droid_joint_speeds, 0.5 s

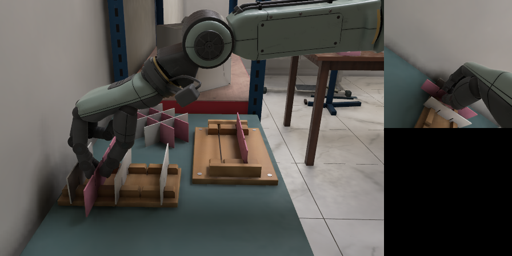R joints -8 22 63 -6 -35 7, 764 100 874, 21 1 -98, 98 6 21, 0, tips 19 46 149, 31 66 150, 8 65 150, -13 49 79. Torso joints 792. Base. Camera 573 565 1147, 8 -92 -39, -100 -9 0

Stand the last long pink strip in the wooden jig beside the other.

[0.01, -0.06, 0.24, 0.03, -0.17, -0.04, 1.00, 0.004, 0.034, -0.014, -0.003, -0.013, -0.007, -0.002, -0.013, -0.008, 0.000, 0.000, -0.005, 0.000, 0.000, 0.000, 0.000]
